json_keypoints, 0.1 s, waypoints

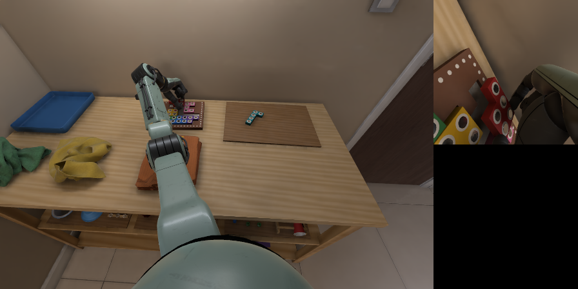R 853 228 38, 4 -51 -86, 100 8 0, 28, tips 22 24 131, 22 89 132, 8 54 76, -14 52 68. Base. Camera 108 6 586, 66 5 -75, 8 -100 0
{"arm": {"points": [848.4, 289.3, 141.6, 828.9, 226.3, 38.5, 876.8, 230.0, 38.4], "thumb": [22.4, 24.3, 130.9], "index": [21.7, 88.7, 131.7], "middle": [8.2, 54.2, 75.8], "ring": [-14.1, 52.1, 67.6]}, "base": [0.0, 0.0, 0.000]}

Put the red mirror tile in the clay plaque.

{"arm": {"points": [847.5, 290.3, 139.5, 835.1, 227.9, 36.3, 868.7, 230.5, 36.2], "thumb": [23.1, 33.9, 128.5], "index": [22.6, 80.0, 129.4], "middle": [8.2, 53.8, 76.0], "ring": [-14.2, 52.1, 67.7]}, "base": [0.0, 0.0, 0.001]}
